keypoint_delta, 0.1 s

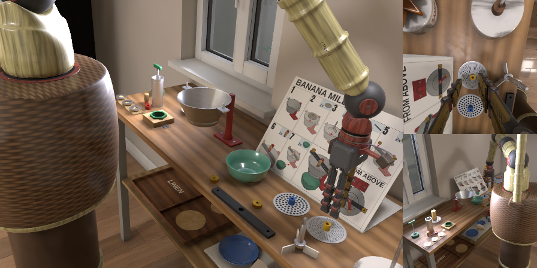R 362 579 740, 1 100 -1, -75 0 -66, 40. Base. Camera 665, 2 48 88, 100 -5 0

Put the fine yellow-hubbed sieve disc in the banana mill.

R494512498501500503501501503 B500500500
